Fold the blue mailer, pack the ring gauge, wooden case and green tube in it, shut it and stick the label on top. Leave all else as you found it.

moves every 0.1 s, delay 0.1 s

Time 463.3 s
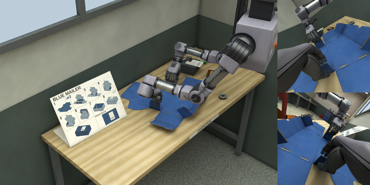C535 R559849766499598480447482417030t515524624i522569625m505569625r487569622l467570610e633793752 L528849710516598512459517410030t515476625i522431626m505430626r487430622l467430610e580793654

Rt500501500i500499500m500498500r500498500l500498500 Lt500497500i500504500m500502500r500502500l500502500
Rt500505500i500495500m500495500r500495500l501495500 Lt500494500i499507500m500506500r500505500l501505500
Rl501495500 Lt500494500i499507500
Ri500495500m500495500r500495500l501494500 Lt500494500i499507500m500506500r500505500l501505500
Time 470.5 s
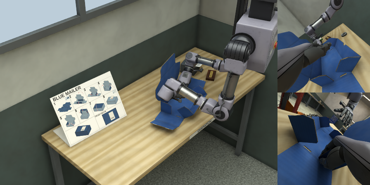C535 R575862755487598486461482410000t515540623i521552625m505552624r489552621l471552609e651801740 L554837695511596525460527412033t568408582i530363603m505356611r481367609l458390596e609804630

Lt494496498r499495494l499495495
L503503498502499499500r500497497
L509508494505497499500t497498499
L516514488509494499500t501500499r500498497
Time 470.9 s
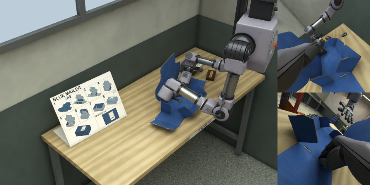C535 R575862755487598486461482410000t515540623i521552625m505552624r489552621l471552609e651801740 L555838695511596527461529413029t556396575i530357597m505347602r480355598l456378585e611804627

L522519484512492499500l500500499
L524524483513492499500t501500500r500501500
L524530484513492499500t499500500r500501501l500501500
L518531488510493500500l500500501
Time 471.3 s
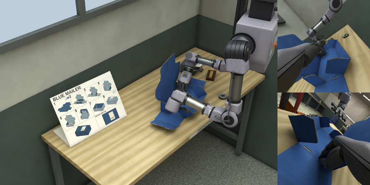C535 R575862755487598486461482410000t515540623i521552625m505552624r489552621l471552609e651801740 L564847689509589544472545415030t558397574i530357597m505347602r480355597l456378585e621800609

L507527494t500500501
Rt502520491 L500521500
L497515503t499499500l500500499
L493509505l500499498
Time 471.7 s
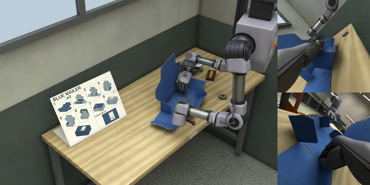C535 R575862755487598486461482410000t515540623i521552625m505552624r489552621l471552609e651801740 L567857686507586550476550417030t557397575i530357597m505347602r480355598l456378586e622800608

L487502509
L483500512t501500500l500498498
L483501511t499500500
L483504511t499500500
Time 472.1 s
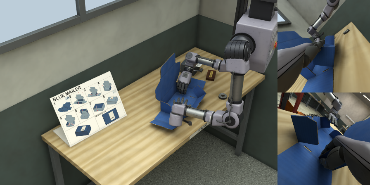C535 R575862755487598487461483410000t515540623i521552625m505552624r489552621l471552609e651801740 L562859690507586550475550417029t557396574i530357597m505347602r480355598l456379587e617802613

L483507511t499500501l500499498
L484509512t498500501
Rt502520492i499481490 L486511510
L491512507499500500500t500501500l500499499
